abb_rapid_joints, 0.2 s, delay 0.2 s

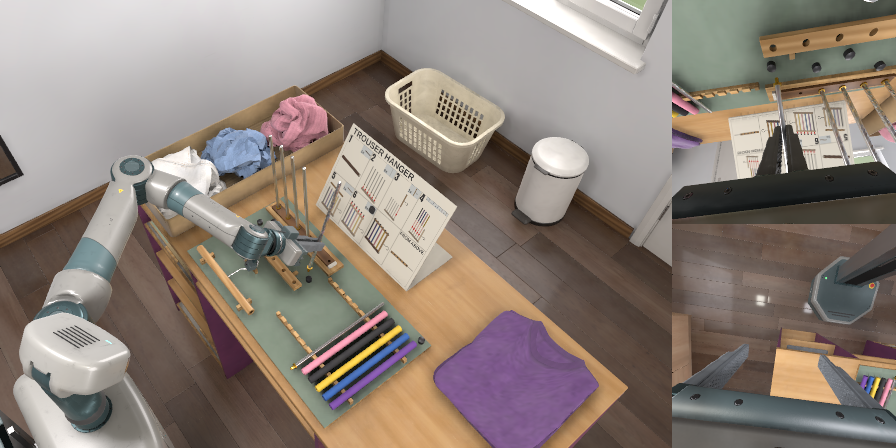R joints 31 109 -9 125 -63 99 -150, 332 -506 312, 0 0 -100, 0 100 0, 128. L joints 90 50 -100 121 36 -70 84, 706 245 145, 75 0 -66, 0 100 0, 8. Torso joints 659. Base. Camera 143 -552 1442, 39 49 -78, 79 -62 0
T_ROB_R: MoveAbsJ [31.0,108.8,-8.9,124.7,-63.1,98.9,-149.7], vmax, fine, tool0;
T_ROB_R: g_MoveTo 128.0;
T_ROB_L: MoveAbsJ [90.0,50.4,-99.8,120.7,35.7,-69.9,83.8], vmax, fine, tool0;
T_ROB_L: g_MoveTo 8.5;
Set_torso [658.5];
Set_base [0.0,0.0,0.0];

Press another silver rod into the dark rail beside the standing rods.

T_ROB_R: MoveAbsJ [30.8,108.8,-8.7,124.7,-63.1,99.0,-149.7], vmax, fine, tool0;
T_ROB_L: MoveAbsJ [82.3,56.1,-99.7,120.1,6.9,-63.2,92.2], vmax, fine, tool0;
T_ROB_L: g_MoveTo 0.5;
Set_base [0.1,0.0,0.0];
